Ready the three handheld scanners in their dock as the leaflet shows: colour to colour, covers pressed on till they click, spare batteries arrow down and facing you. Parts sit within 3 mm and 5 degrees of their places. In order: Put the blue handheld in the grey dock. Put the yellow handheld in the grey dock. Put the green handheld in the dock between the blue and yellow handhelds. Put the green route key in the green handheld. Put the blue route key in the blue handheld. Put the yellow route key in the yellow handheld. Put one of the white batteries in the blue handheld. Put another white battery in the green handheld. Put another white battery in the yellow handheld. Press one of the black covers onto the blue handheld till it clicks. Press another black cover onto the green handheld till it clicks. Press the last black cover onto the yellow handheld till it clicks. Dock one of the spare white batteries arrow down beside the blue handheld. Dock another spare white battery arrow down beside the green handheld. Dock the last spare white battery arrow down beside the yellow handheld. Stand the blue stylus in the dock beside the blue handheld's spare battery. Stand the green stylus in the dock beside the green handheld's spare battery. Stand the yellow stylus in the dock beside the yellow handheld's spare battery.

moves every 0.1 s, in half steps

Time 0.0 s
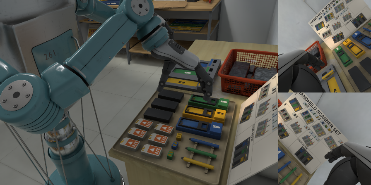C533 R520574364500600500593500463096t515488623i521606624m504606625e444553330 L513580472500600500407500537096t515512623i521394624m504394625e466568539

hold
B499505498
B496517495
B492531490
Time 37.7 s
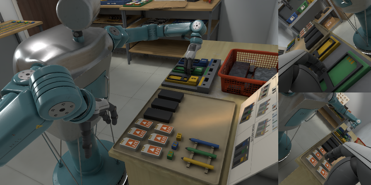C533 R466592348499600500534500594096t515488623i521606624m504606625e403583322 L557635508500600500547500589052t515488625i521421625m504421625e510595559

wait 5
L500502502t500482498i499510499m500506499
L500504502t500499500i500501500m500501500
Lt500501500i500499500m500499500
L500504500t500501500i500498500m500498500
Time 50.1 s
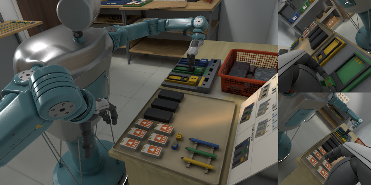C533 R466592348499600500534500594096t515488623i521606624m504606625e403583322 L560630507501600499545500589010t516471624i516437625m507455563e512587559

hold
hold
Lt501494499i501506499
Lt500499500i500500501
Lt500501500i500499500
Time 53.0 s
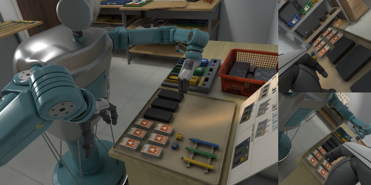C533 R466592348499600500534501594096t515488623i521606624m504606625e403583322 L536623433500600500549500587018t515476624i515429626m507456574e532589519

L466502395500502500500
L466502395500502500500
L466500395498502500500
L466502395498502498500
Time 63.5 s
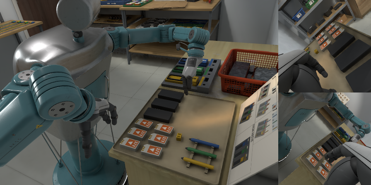C533 R466592348499600500534501594096t515488623i521606624m504606625e403583322 L541624438501600500541499591019t515477624i515429625m506457574e531588525

L464502393500498500500e516500413
L462500393e511498411
L462502393498498500500e505496408
L462502393498498500500e499496408
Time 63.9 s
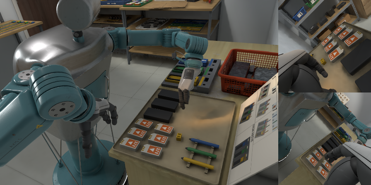C533 R466592348499600500534501594096t515488623i521606624m504606625e403583322 L532624415500600501540499592019t515477624i515429625m506457574e533588505

L464506395498498500500e493496405
L464510395498498500500
L469516407
L475526428
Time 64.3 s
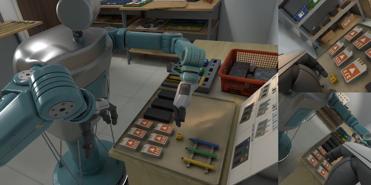C533 R466592348499600500534501594096t515488623i521606624m504606625e403583322 L525626394500600500539500592019t515477624i515429625m506457574e531588485

L485526455
hold
hold
L500500500
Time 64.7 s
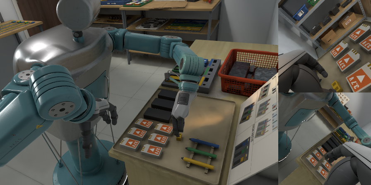C533 R466592348499600500534500594096t515488623i521606624m504606625e403583322 L523629388500600500539500592019t515477624i515429625m506457574e529589480

hold
L500506500
L500518502500498500500
L500528502
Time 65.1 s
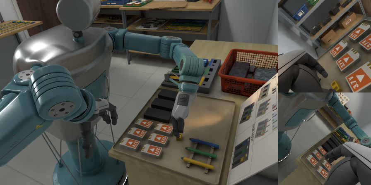C533 R466592348499600500534500594096t515488623i521606624m504606625e403583322 L523631388500600500538500592019t515477624i515429625m506457574e529590480

L500532500
L500528500t500495500i500504500
L500518500
L502508500t500495500i500504500
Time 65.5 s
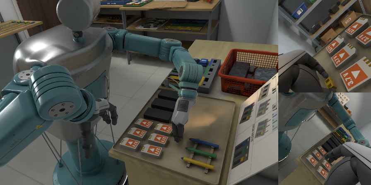C533 R466592348499600500534500594096t515488623i521606624m504606625e403583322 L523636388500600500538500593016t515475624i516431625m506457574e528593480

Lt500495500i500504500
Lt500496500i500504500
Lt500499500i500505500
Lt500497499i500503499
Lt501492498i501507498m500500498
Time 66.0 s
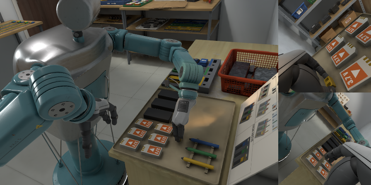C533 R466592348499600500534500594096t515488623i521606624m504606625e403583322 L523637388500600500538500593010t515471625i515435625m506457574e528593480

Lt501488496i501510496m500500497
Li501510497m500500497
Lt500488497i501511497m500500497
L500486500m500500497
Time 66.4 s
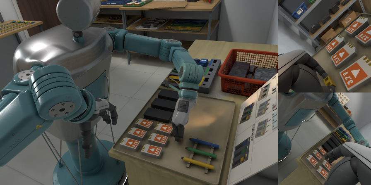C533 R466592348499600500534500594096t515488623i521606624m504606625e403583322 L523637388500600500538500593008t516469624i515435625m506457571e528593480

L500460500m500500497e504472498
L504446522t501489497m500500497
L514452559
L524466588500502502500m500500497
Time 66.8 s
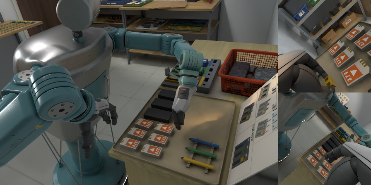C533 R466592348499600500534500594096t515488623i521606624m504606625e403583322 L525627396501600500538500593008t515469624i515435625m506457567e531588485

L529480602
L528490608502504500500m500500497e513498601
L528494610502504500500e504498603
L528494610e496502602
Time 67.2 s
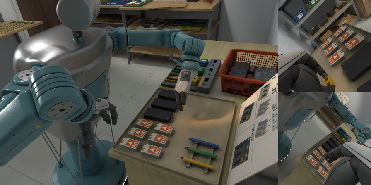C533 R466592348499600500534500594096t515488623i521606624m504606625e403583322 L530624416501600500540500592008t515469624i515435625m506456564e533588507

L528494612502504502500m500499499e491502598
L530494611e485500595
L530496611500504500500e479498591
L530494611500504500500e473498588
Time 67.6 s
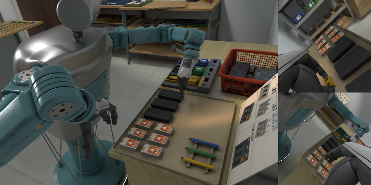C533 R466592348499600500534500594096t515488623i521606624m504606625e403583322 L536623439501600499542500591009t515469624i515435625m506456563e530588527

L528496610e470494580
L528496608502504502500
L528498610
L530500611502504500500
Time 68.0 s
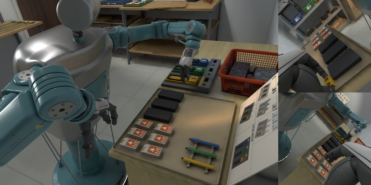C533 R466592348499600500534500594096t515488623i521606624m504606625e403583322 L543622466500600500544500590009t515469624i515435625m506456563e523588544

L530502609
L523512590
L516532561500502500500
L508534533
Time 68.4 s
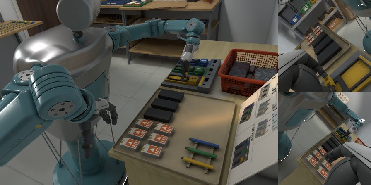C533 R466592348499600500534500594096t515488623i521606624m504606625e403583322 L547627482500600499546501589009t515469624i515435625m506456563e516587555

L503518512
hold
L500500498502500500500
hold
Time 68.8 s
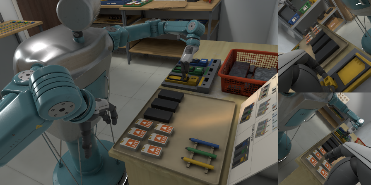C533 R466592348499600500534500594096t515488623i521606624m504606625e403583322 L547628483500600500546500589009t515469624i515435625m506456563e515588555

hold
L500502500
L498504500
L498510500
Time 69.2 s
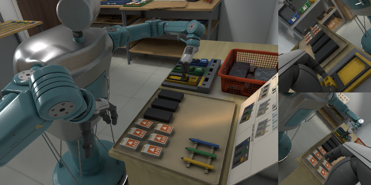C533 R466592348499600500534500594096t515488623i521606624m504606625e403583322 L547628483500600500546500589009t515469624i515435625m506456563e515588555

L500512502
L500510502
L500508500
hold
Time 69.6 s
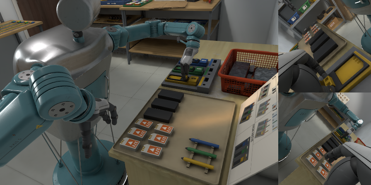C533 R466592348499600500534500594096t515488623i521606624m504606625e403583322 L547630483500600500546500589009t515469624i515435625m506456563e515588555

hold
Lt500492498i501509498
Lt500497499i500503499
L500504500t500501500i500499500
Lt500501500i500498500
Lt500502500i500498500
Lt500503500i500497500
Lt500505500i500495500
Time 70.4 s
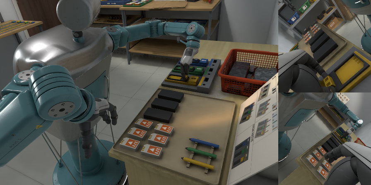C533 R466592348499600500534500594096t515488623i521606624m504606625e403583322 L547630483500600500546500589011t515471624i515434625m506456563e515588555

Lt500505500
Lt500505500i500495500
Lt500502500
L500500500t500499500i500496501
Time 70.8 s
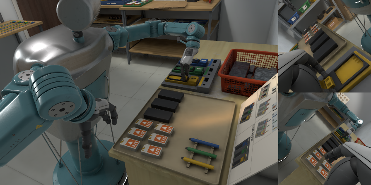C533 R466592348499600500534500594096t515488623i521606624m504606625e403583322 L547630483500600500546500589018t515476624i515430624m506456563e515588555

L500486500t500499500
L500470500t501500500m500500501
L500460500t500501500i500502500m500501506e500484502
L500462500i500503500
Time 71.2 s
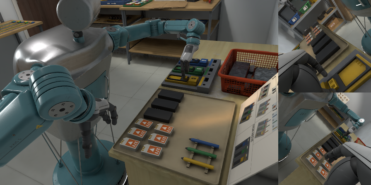C533 R466592348499600500534500594096t515488623i521606624m504606625e403583322 L547625483500600500546500589019t515476624i515427625m506456565e515587555

L500476500m500500506
Lm500500506
hold
Lm500500502
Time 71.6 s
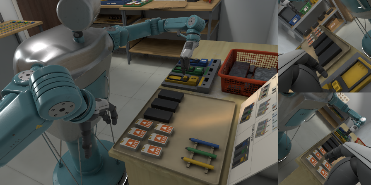C533 R466592348499600500534500594096t515488623i521606624m504606625e403583322 L547622483500600500546500589018t515476624i515430625m506457573e515586555

Lm500500501
Lt500504501i500495501m500500505
Lt500515502i500486502m499498520
Lt500527501i501473500m497471545
Lt500530498i505472498m496446545
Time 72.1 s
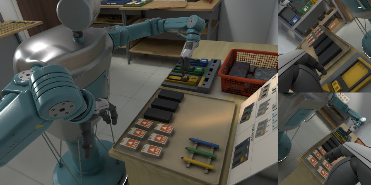C533 R466592348499600500534500594096t515488623i521606624m504606625e403583322 L547622483500600500546500589032t515485626i515420627m506457587e515586555

Lt500522497m497447529
Li505491498m501463508
Lm502483500
hold
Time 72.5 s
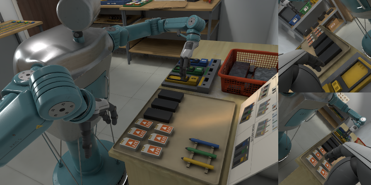C533 R466592348499600500534500594096t515488623i521606624m504606625e403583322 L547622483500600500546500589096t515512623i521395625m503399626e515586555

L498500496t500498501i500503501m500502499
L490500475t500492501i500509501m500510500
L478502450498498500500t500489501i500512501m500512500
L465502425t500487501i500511500m500512500
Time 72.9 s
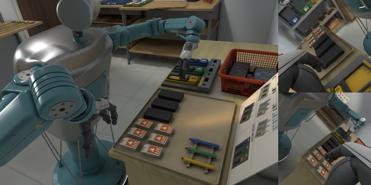C533 R466592348499600500534500594096t515488623i521606624m504606625e403583322 L545622478500600500545500589087t515506624i521404626m504404625e517586553

L457502409i500510500m500512500
L453502400i500510500m500512500
L453502398500498500500t500497498i500510500m500512500e537502441
L453502398t500493499i500509499m500505500e535500434
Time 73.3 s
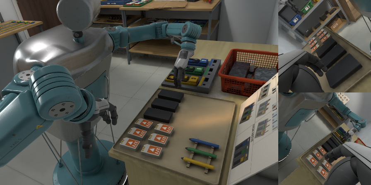C533 R466592348499600500534501594096t515488623i521606624m504606625e403583322 L535623457500600500544500590063t515496625i521417626m504419625e524588542

L453502398t500490500i500504500m500504500e534502426
L451502398500498500500t500499500i500501500m500501500e532504420
L451502398t500497500i500504500m500503500e528502416
L453502398498498500500i500502500m500501500e523500411
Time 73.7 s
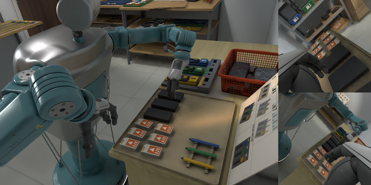C533 R466592348499600500534501594096t515488623i521606624m504606625e403583322 L525623436500600501543499590053t515490625i521422626m504422625e531588525

L453502398t500495500i500501500e517498409
L453502398498498500500t500499500
L453502398t500495500i500502500m500501500
L453502398t500498500i500499500m500499500
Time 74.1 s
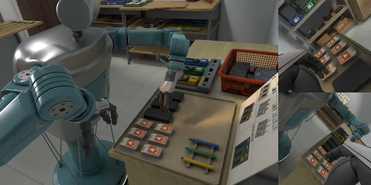C533 R466592348499600500534501594096t515488623i521606624m504606625e403583322 L515624414500600500542500591048t515486624i521423626m504423625e533588504

L453502398498498500500t500497500i500499500
L453502398t500499500m500499500e483490400
L453504398e475488400
L453508398500498500500e467494401
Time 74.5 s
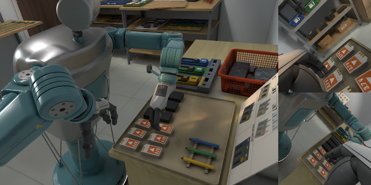C533 R466592348499600500534501594096t515488623i521606624m504606625e403583322 L506624395500600500542500591047t515484624i521423626m504422625e530586482

L455516402e461502407
L466524421
L476528444
L488518471
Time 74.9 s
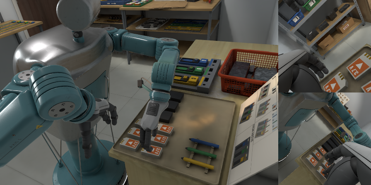C533 R466592348499600500534501594096t515488623i521606624m504606625e403583322 L497629375500600501541499591047t515484624i521423626m504422625e522588465

hold
hold
hold
L502514500
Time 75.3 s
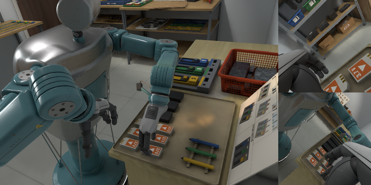C533 R466592348499600500534500594096t515488623i521606624m504606625e403583322 L496629374500600500541500591047t515484624i521423626m504422625e521588465

L502526502
L502532502
L500532500t500497500i500503500m500503500
L500524500t500495500i500505500m500505500
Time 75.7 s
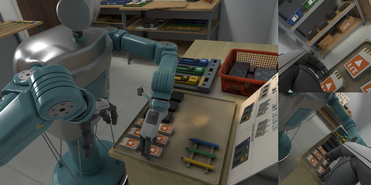C533 R466592348499600500534500594096t515488623i521606624m504606625e403583322 L497635374500600500541500591045t515483624i521423626m504423625e521592465

L500512500t500495500i500505500m500505500
Lt500495500i500505500m500505500
Lt500496500i500505500m500505500
Lt500501500i500503500m500505500
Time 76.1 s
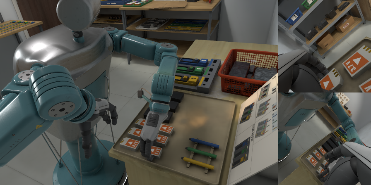C533 R466592348499600500534500594096t515488623i521606624m504606625e403583322 L497637374500600500541500591035t515479625i521429626m504429626e521593465

Lt500496499i500503499m500501499
Lt501488497i500507498m500502498
Lt501480495i499510497m500504498
L500500500t501481495i499511497
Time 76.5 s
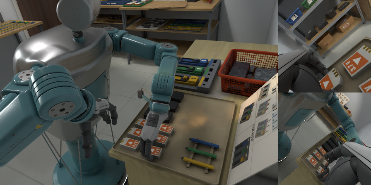C533 R466592348499600500534500594096t515488623i521606624m504606625e403583322 L497637374500600500541500591033t515478624i521430625m504429625e521593465

Lm500506499
L500496500i500512497
L500474500t502483496
L502452506
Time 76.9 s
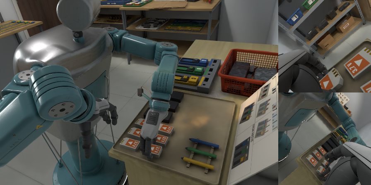C533 R466592348499600500534500594096t515488623i521606624m504606625e403583322 L497634374500600500541500591033t515477624i521430625m504429625e521592465

L513448535e524468532
L527454566e537474565
L536472589500500500500e542488585
L539486599e539500597
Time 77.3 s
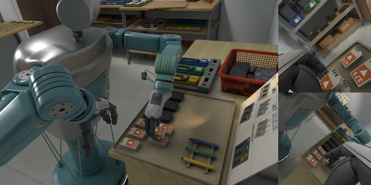C533 R466592348499600500534500594096t515488623i521606624m504606625e403583322 L502626389500600500541500591033t515477624i521430625m504429625e528587477

L540494603500502500500e532504603
L540494603e522504604
L538494603e514504603
L540496603e508504603
